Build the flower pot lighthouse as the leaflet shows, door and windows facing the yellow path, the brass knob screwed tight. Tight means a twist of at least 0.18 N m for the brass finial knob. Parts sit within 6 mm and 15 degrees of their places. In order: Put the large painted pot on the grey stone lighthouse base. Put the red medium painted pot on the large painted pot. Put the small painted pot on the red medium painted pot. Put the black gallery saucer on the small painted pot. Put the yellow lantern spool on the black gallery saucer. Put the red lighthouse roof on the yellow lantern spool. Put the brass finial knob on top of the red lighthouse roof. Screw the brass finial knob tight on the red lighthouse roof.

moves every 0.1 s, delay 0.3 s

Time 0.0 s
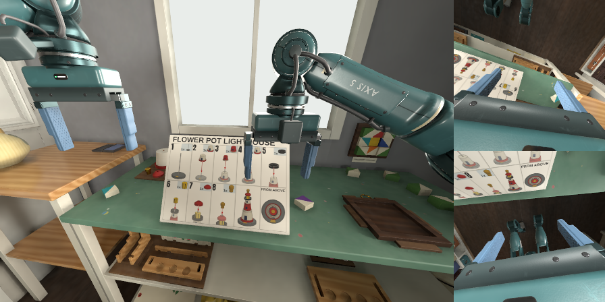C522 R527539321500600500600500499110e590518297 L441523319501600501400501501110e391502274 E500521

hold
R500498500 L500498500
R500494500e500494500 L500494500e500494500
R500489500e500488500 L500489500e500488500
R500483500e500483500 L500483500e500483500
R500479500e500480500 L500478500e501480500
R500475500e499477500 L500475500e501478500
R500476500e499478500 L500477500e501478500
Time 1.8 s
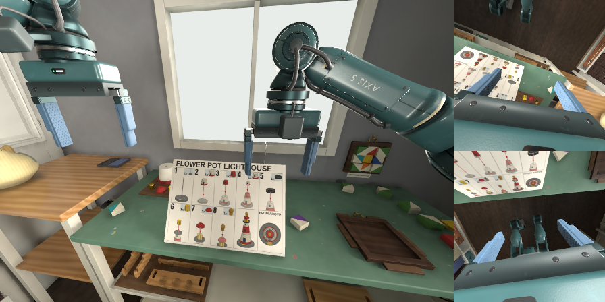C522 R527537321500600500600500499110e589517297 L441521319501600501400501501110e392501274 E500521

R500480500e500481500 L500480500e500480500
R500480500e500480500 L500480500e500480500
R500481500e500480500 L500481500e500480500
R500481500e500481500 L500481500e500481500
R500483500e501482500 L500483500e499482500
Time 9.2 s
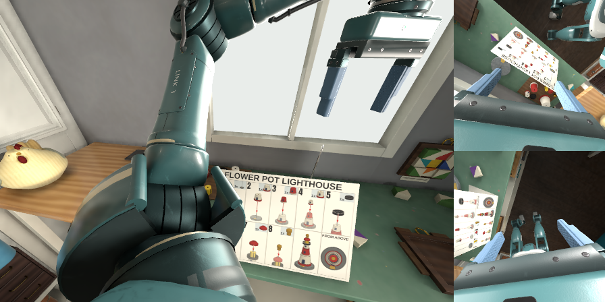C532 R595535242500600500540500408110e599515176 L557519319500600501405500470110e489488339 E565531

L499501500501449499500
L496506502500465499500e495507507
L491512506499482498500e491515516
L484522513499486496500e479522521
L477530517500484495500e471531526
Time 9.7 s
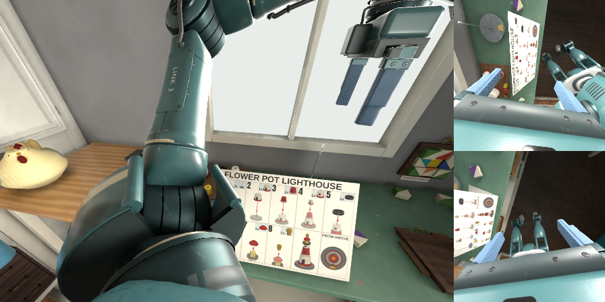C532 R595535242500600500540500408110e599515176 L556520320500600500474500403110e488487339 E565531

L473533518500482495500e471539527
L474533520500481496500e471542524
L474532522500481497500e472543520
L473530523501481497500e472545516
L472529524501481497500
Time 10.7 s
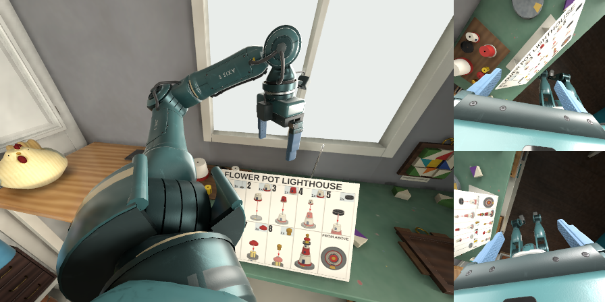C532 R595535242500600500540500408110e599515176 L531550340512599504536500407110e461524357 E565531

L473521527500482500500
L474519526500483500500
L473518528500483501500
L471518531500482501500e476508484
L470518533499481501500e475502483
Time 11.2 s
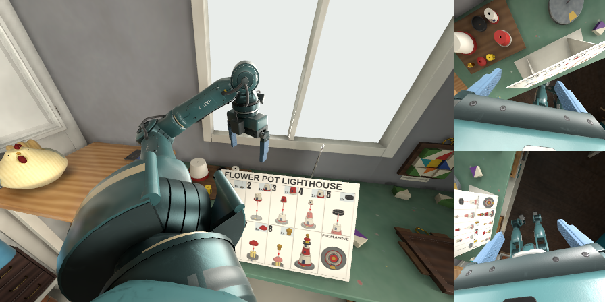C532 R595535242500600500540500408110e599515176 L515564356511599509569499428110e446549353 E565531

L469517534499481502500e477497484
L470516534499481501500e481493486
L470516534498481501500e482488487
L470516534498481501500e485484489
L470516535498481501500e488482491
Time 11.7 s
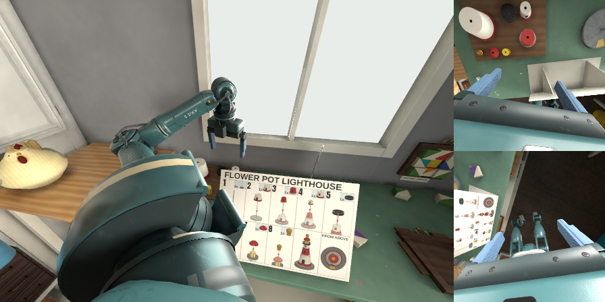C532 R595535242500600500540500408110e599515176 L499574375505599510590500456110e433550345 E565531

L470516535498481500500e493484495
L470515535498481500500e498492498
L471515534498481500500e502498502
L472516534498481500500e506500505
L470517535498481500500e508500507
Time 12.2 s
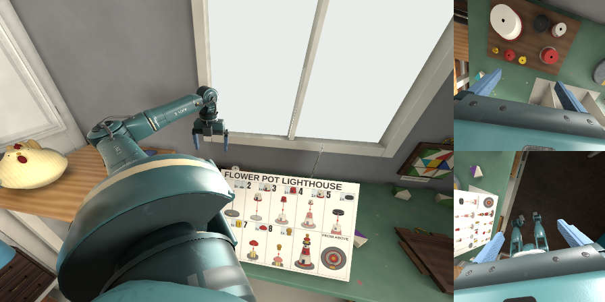C532 R595535242500600500540500408110e599515176 L482582394501600506600500491110e428542341 E565531

L471516535498481500500e510500509
L471517535498481499500e515500511
L472517534498481499500e518500514
L477514529499484500500e518500514
L484510521499489500500
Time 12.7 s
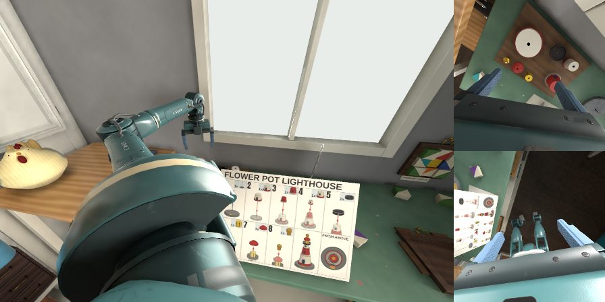C532 R595535242500600500540500408110e599515176 L466591413500600502596500527110e433542345 E565531

L492505512500494500500
hold
hold
hold
L500502500502503500500
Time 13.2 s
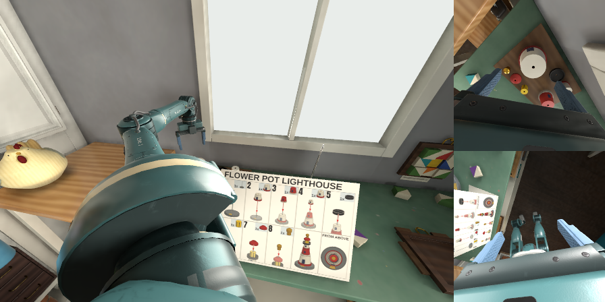C532 R595535242500600500540500408110e599515176 L458595423500600500590500544110e440542350 E565531

L499504501504508501500
L499505501506513502500
L499506501508516503500
L499507501509517503500
L499508501509517502500
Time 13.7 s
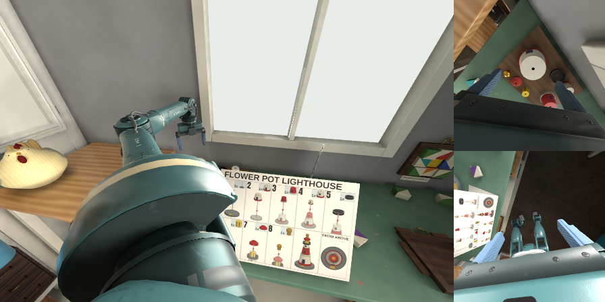C532 R595535242500600500540500408110e599515176 L458596423499600504593500537110e438542349 E565531

L500507502509517501500
Re500499500 L500507502509517501500e486505487
L500507501509517500500
L500507501509517499500
L500507501510517499500
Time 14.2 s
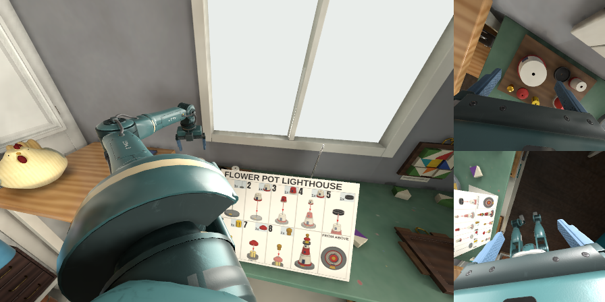C532 R595535242500600500540500408110e599515176 L457601424499597523600500502110e429543342 E565531

L501506501510517498500
L501506501509517498500
L501506501508517497500e491511488
L502506500508517497500
L502506500509517496500
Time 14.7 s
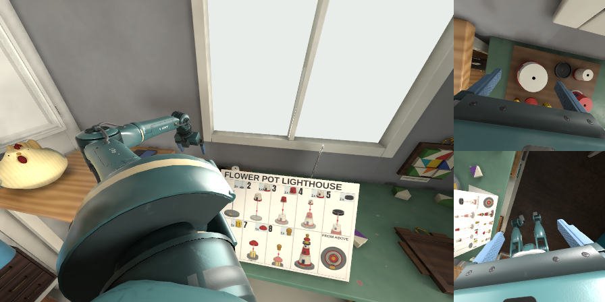C532 R595535242500600500540500408110e599515176 L458604424510592537596500473110e423545336 E565531

L502506500508517495500
L502506499508517495500
L502506499508518494500
L502506499507518494500e500523493
L502506498507517494500e503526497
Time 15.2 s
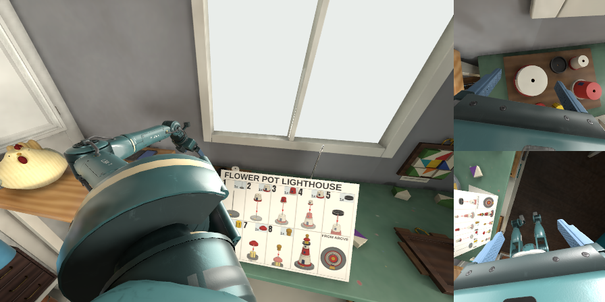C532 R595536242500600500540500408110e599515176 L459608424532584544581500441110e418553329 E565531

L503506497506517493500
L503505497506517493500
L502505498506517493500
L502505498504514494500
L502503498503510495500
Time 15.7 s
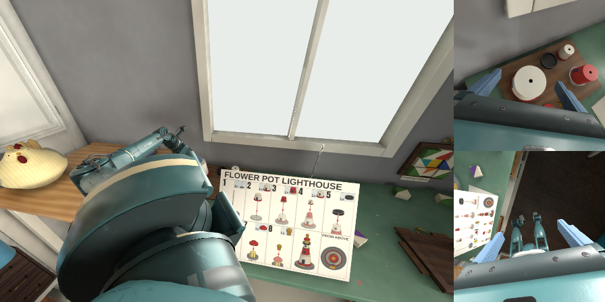C532 R595535242500600500540500408110e599515176 L461611423556573540558500419110e420564327 E565531

L501501499502506497500
hold
hold
L502502500500503501500
L504506500500506501500
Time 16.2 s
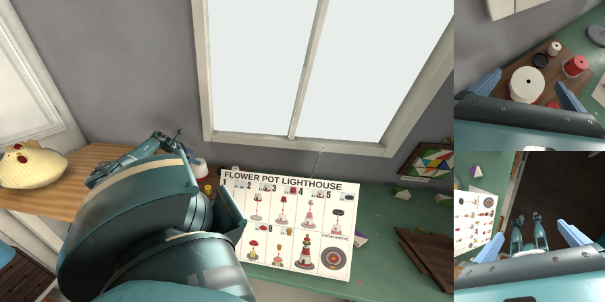C532 R595535242500600500540500408110e599515176 L461613422567566533544500410110e424568330 E565531

L508515502500506500500
L511524504499504500500
L508527504
L504525502
L501518500
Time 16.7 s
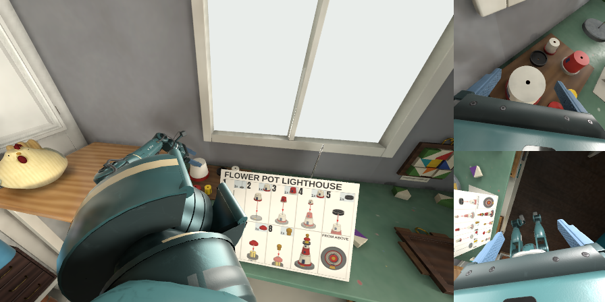C532 R595535242500600500540500408110e599515176 L465619423569567527537500407110e428570334 E565531

L500511500
L499506500
hold
hold
L500500500500500500492
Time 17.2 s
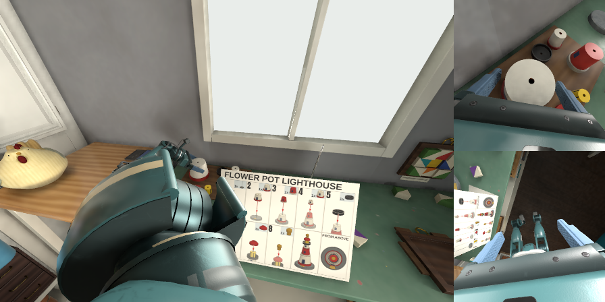C532 R595535242500600500540500408110e599515176 L466628423569567527537500407110e432573336 E565531

hold
L500500500500500500492
L500500500500500500492
L500500500500500500492
hold
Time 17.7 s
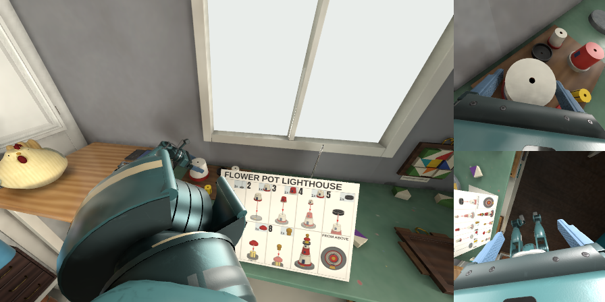C532 R595535242500600500540500408110e599515176 L466628423569567527537500407098e432573336 E565531

hold
L500500500500500500492
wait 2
L500493500
L501484500
L509471499501496500500e485494488
L517463497501490500500e478492480
L524463495500485500500e477487479
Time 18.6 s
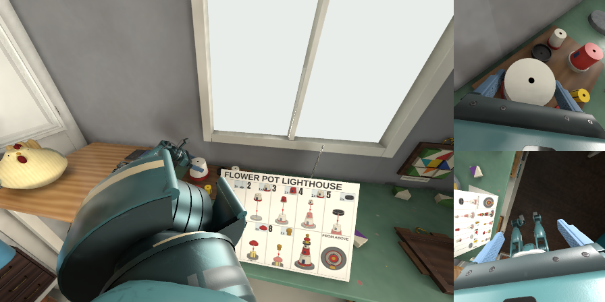C532 R595535242500600500540500408110e599515176 L466625423569567527537499407096e430571335 E565531

L529467494500483500500e480482483
L532470494500481500500e484478489
L532470494500481499500e488472496
L532469493500481499500e493470502
L532470492500481499500e499475507
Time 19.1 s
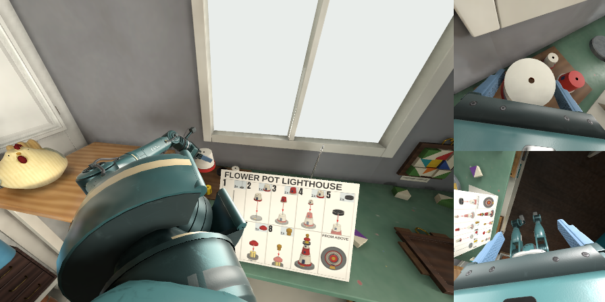C532 R595535242500600500540500408110e599515176 L478607421558568545561501421096e419563326 E565531

L532470493500481499500e505486511
L531470493499480499500e510493516
L530469493500480499500e516498521
L530470493501480500500
L530468493501480499500
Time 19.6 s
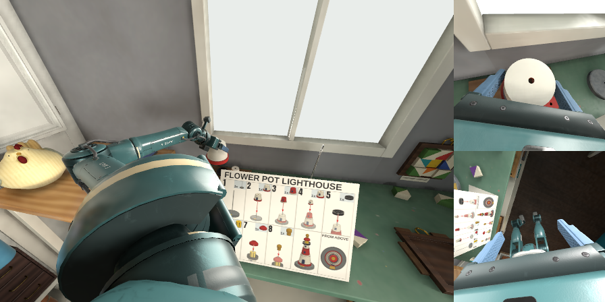C532 R595535242500600500540500408110e599515176 L496590416540567562584500446096e420552331 E565531

L529470492500480499500
L530470492500481499500
L531470491500481500500
L530470491500481500500
L530471490500481500500
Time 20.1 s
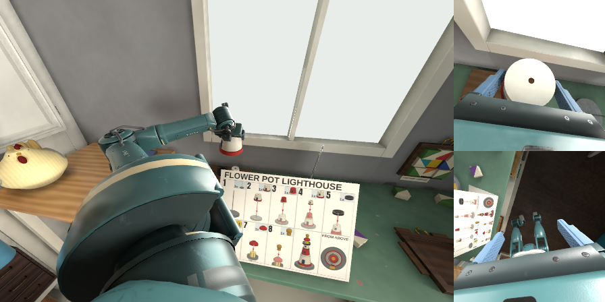C532 R595536242500600500540500408110e599515176 L512574412515567573598500480096e434548346 E565531

L531473490500480500500
L532475489500481500500
L533478489500481500500
L533481488500481500500
L535485487500482500500e558477502
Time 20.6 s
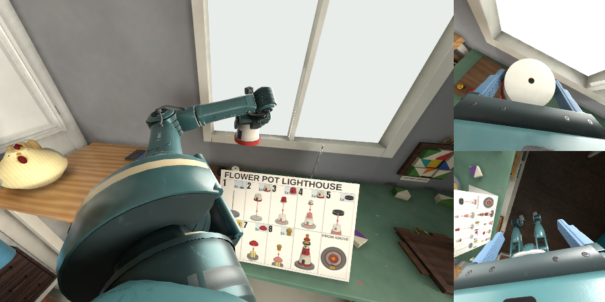C532 R595536242500600500540500408110e599515176 L528559407488567573599500517096e463538359 E565531

L537487487500482500500e556465494
L536489487500482500500e556461487
L536491486500481500500e559466481
L538495486500481500500e561477476
L538499486501482500500e562487472
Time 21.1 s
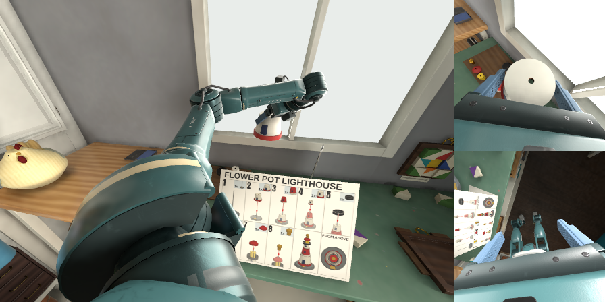C532 R595535242500600500540500408110e599514176 L547551400462567564586501550096e494522358 E565531

L531501488501487500500e550496475
L521501492500492499500e534500481
L509501497500496499500
hold
hold
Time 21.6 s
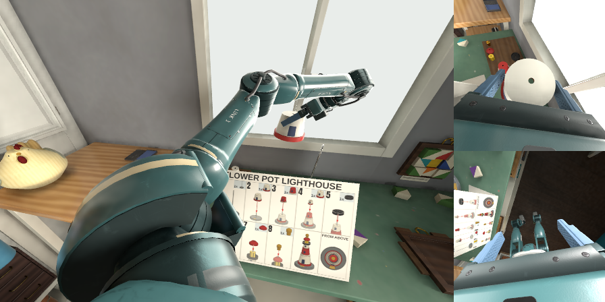C532 R595535242500600500540500408110e599515176 L564550394446567551568500573096e522516345 E565531

hold
hold
B503497501
B508493503
B513489506
B519484508
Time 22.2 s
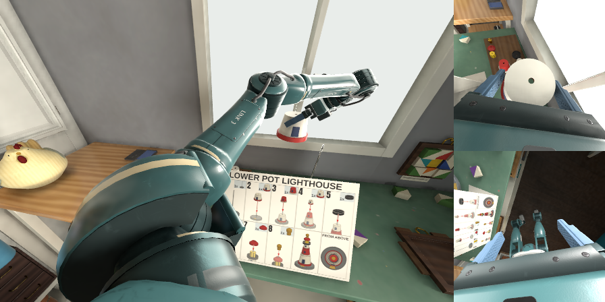C532 R595535242500600500540500408110e600515176 L565550394446567550568500574096e523516344 E565531

B524480510
B529476512
B533473514
B536470515
B539467516
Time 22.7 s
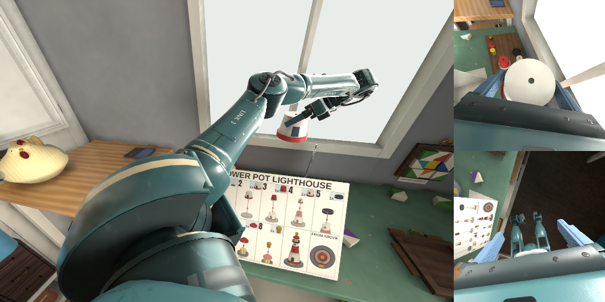C532 R595535242500600500540500408110e599515176 L564550394446567550568500573096e523516344 E565531

B542465517
B544464519
B544464519
B544464519
B544464518
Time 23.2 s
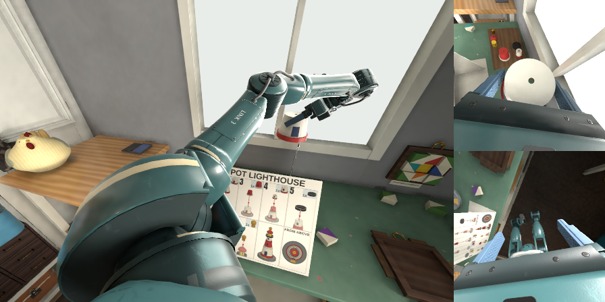C532 R595535242500600500540500408110e599515176 L564550394446567550568500573096e523516344 E565531

B543465518
B541466517
B538468516
B534471514
B531474513
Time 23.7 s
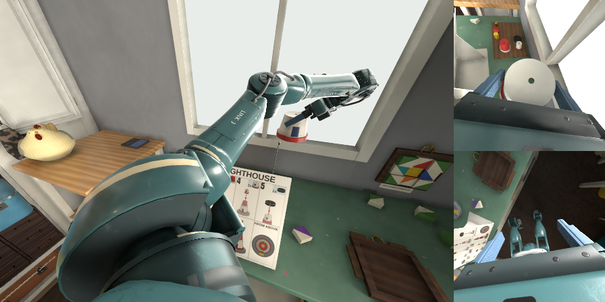C532 R595535242500600500540500408110e599515176 L564550394446567550568500574096e523516344 E565531

B527478511
B522482509
B516486507
B511491505
B506495503
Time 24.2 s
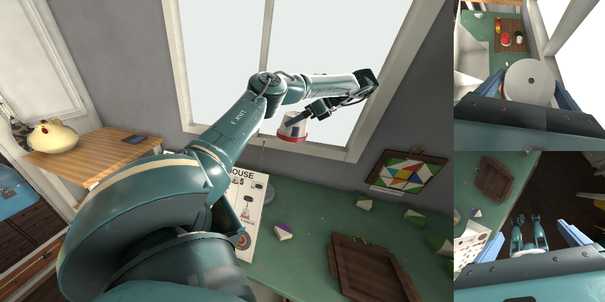C532 R595535242500600500540500408110e599515176 L564550394446567550568500574096e522516344 E565531

hold
hold
hold
hold
hold
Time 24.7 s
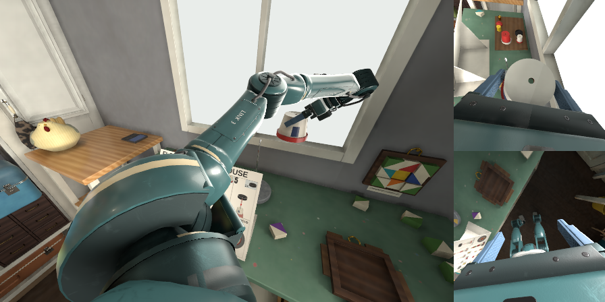C532 R595535242500600500540500408110e599515176 L564550394446567550568500574096e523516344 E565531

L492499500
L482498500
L469498502
L459498502500499501500
L454498502
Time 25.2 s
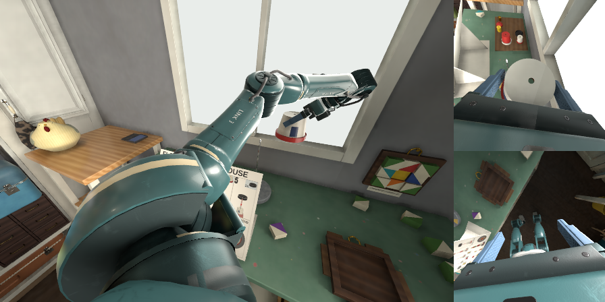C532 R595535242500600500540500408110e599515176 L561550394446567551568500573096e518515346 E565531

L455499501
L462509501500500500500
L469519501e469506509
L483528501e484508506
L494533500
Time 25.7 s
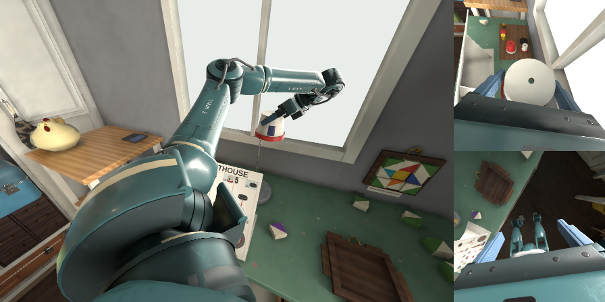C532 R595535242500600500540500408110e599515176 L539552395446567550568500573096e495511354 E565531

L500536500
L500535500
L500528500
L500518500
L501508499
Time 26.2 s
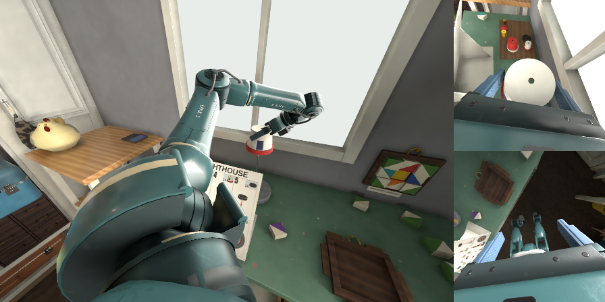C532 R595535242500600500540500408110e599515176 L534569395445567550568500574096e492517357 E565531

hold
hold
L500499500
hold
L500500499
L500501498
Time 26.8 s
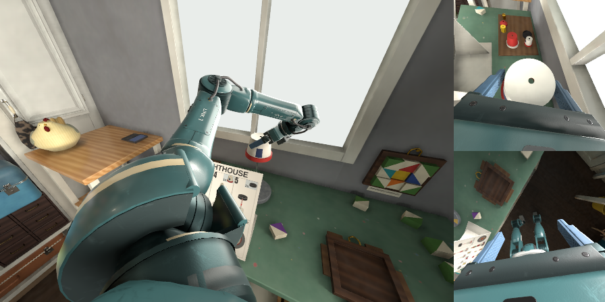C532 R595535242500600500540500408110e599515176 L534575395445567550568500574096e493519357 E565531

L500503498
L500505498
L500510499
L500517500
L500527500e504514503
L501535500e506519504
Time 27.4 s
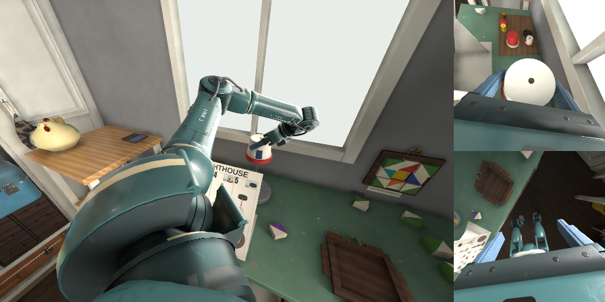C532 R595535242500600500540500408110e599515176 L534577394445567550568500574096e493520358 E565531

L500538500e507521504
L500538500e506521503
L500538500e507521502
L501539499
L500539499e510520500
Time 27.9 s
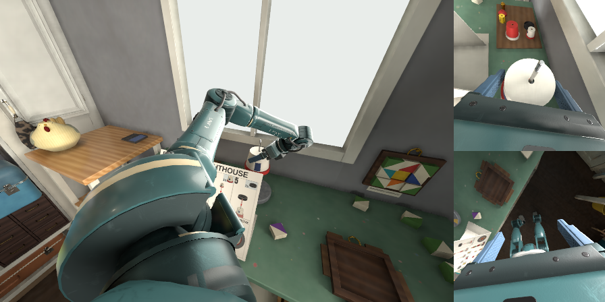C532 R595535242500600500540500408110e599515176 L534596394445567550567500574096e496529359 E565531

L500538499e510523500
L500538500e508523500
L500536500e508523498
L500524499e504518499
L500511499e502507499
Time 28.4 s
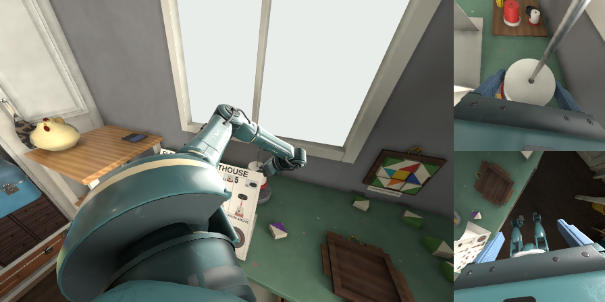C532 R595535242500600500540500409110e599514176 L534617394445567550568500574096e501541359 E565531

L500503500e500502500
L500502500499500500514e501502500
L500502500e501502500
hold
hold
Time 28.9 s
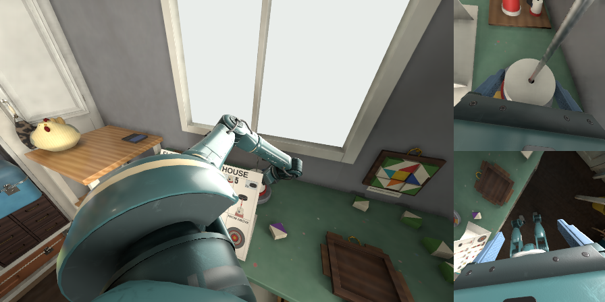C532 R595535242500600500540500408110e599514176 L534623395445567551568500574098e503545359 E565531

hold
hold
hold
L500489500
L501477499
L502465499
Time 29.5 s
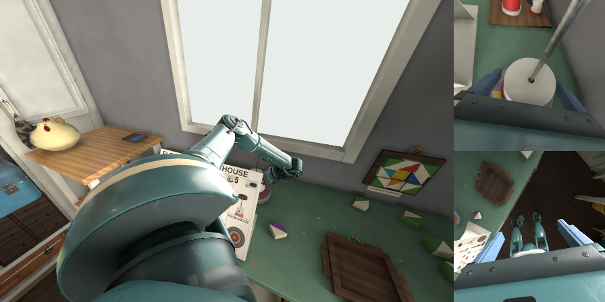C532 R595535242500600500540500408110e599514176 L534624394445567550568500574110e503546359 E565531

L503457498
L502454498
L501454498
L501454499e492481500
L502454499
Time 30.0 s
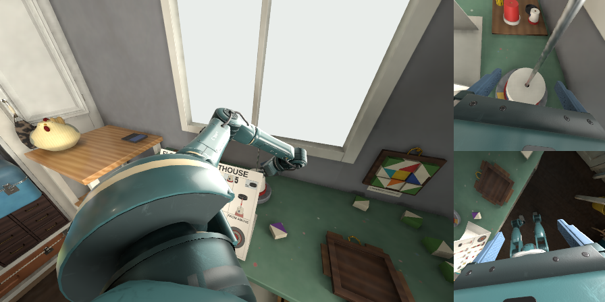C532 R595535242500600500540500408110e599514176 L535607394445567550568500573110e497538360 E565531

L502454498
L502455498
L502454498
L502456498501500500500
L502462498
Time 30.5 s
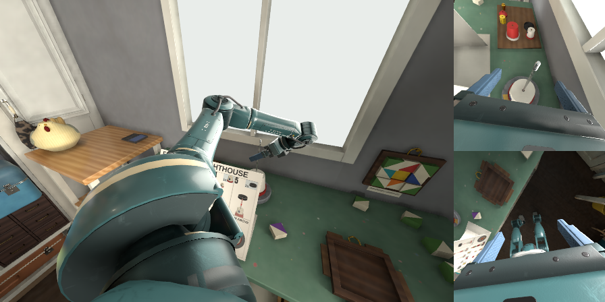C532 R595535242500600500540500408110e599515176 L536583393445567550568500574110e493529360 E565531

L501470499
L500484500
L500495500
hold
hold
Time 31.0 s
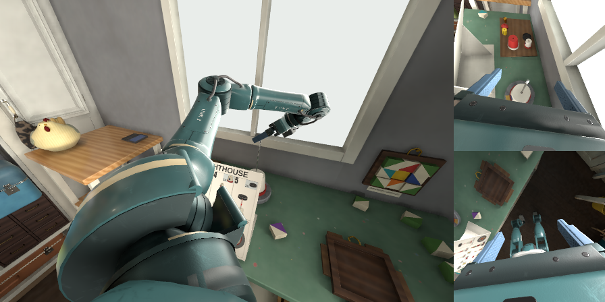C532 R595535242500600500540500408110e599515176 L537563392446567551568499574110e493517357 E565531

B499501500
B496503498
B491507494
B484513490
B477519486
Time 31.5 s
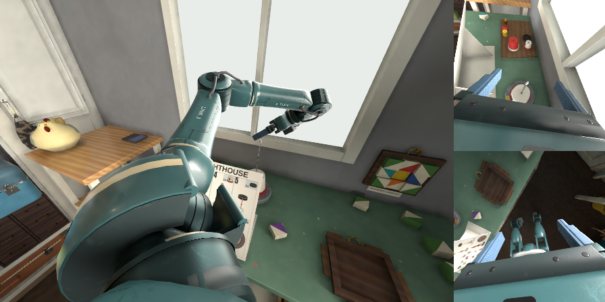C532 R595535242500600500540500408110e599515176 L537563392445567550568500574110e493517357 E565531

B471523483
B466527480
B463531477
B460534475
B457536473
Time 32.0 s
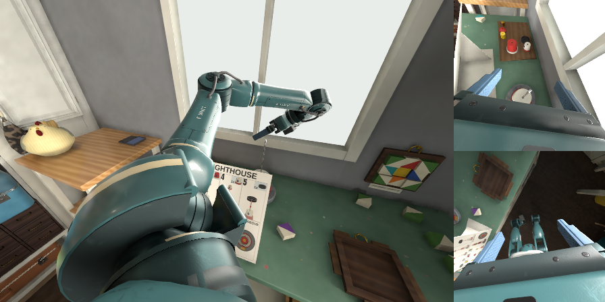C532 R595535242500600500540500408110e599515176 L537563392445567550568500574110e493517357 E565531

B455538472
B454538471
B455538472
B457536474
B459534475
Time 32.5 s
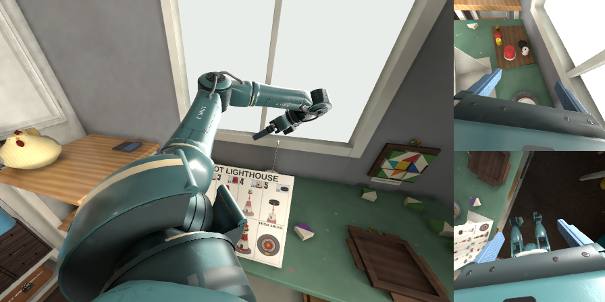C532 R595535242500600500540500408110e599515176 L537563392445567550568500574110e493517357 E565531

B463530477
B468527480
B473523483
B477518486
B483513490
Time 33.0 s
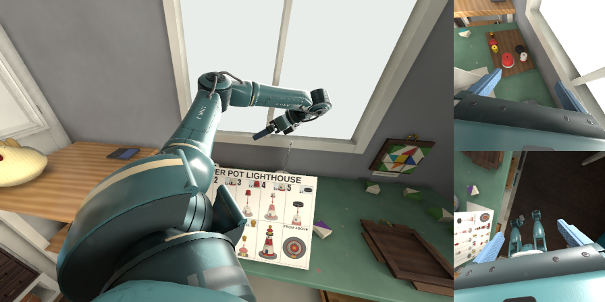C532 R595535242500600500540500408110e600515176 L537562392445567551568500574110e494517357 E565531

B490507494
hold
hold
hold
hold
